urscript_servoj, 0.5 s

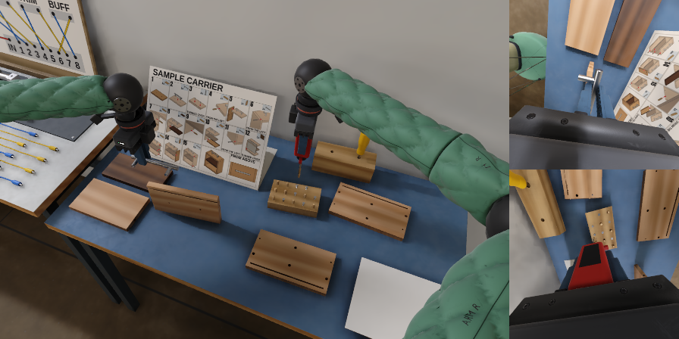R joints 90 30 -96 87 90 -83 -40, 871 -80 225, 0 1 -100, -99 -13 0, 42. L joints 81 60 -88 118 84 -87 151, 673 296 213, -2 -1 -100, 100 6 -2, 11. Torso joints 752. Base. Camera 181 -216 931, 60 24 -76, 37 -93 0
servoj([1.5658, 0.5217, -1.6769, 1.5152, 1.5698, -1.4469, -0.7048]) # right
rq_move(158) # right
servoj([1.4219, 1.0545, -1.5380, 2.0557, 1.4699, -1.5211, 2.6286]) # left
rq_move(230) # left
set_torso([0.752])
set_base([0.000, 0.000, 0.0000])

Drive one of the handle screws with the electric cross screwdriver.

servoj([1.5481, 0.5238, -1.6743, 1.5215, 1.5555, -1.4384, -0.6990]) # right
rq_move(181) # right
servoj([1.3503, 0.9382, -1.5776, 1.8567, 1.4155, -1.4367, 2.6030]) # left
rq_move(255) # left
set_torso([0.755])
set_base([0.000, 0.000, 0.0001])
